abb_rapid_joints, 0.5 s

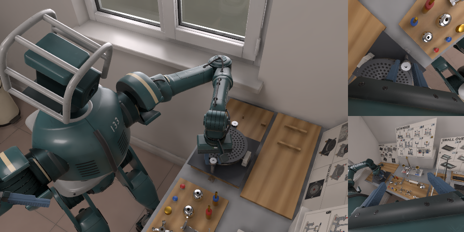R joints 120 88 -61 123 -50 73 9, 316 -244 458, 56 68 -47, 73 -67 -10, 110. L joints 74 77 -67 135 92 -98 -168, 316 287 124, 0 0 -100, -71 -71 0, 33. Torso joints 375. Base. Camera 665 -185 994, -51 45 -74, 71 71 -6
T_ROB_R: MoveAbsJ [119.8,88.3,-60.6,123.0,-49.9,73.5,8.8], vmax, fine, tool0;
T_ROB_R: g_MoveTo 110.0;
T_ROB_L: MoveAbsJ [73.5,76.5,-67.2,134.6,91.8,-97.6,-167.6], vmax, fine, tool0;
T_ROB_L: g_MoveTo 33.4;
Set_torso [375.3];
Set_base [0.0,0.0,0.0];

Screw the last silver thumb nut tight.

T_ROB_L: MoveAbsJ [72.1,76.3,-66.2,134.6,91.4,-97.5,-123.7], vmax, fine, tool0;
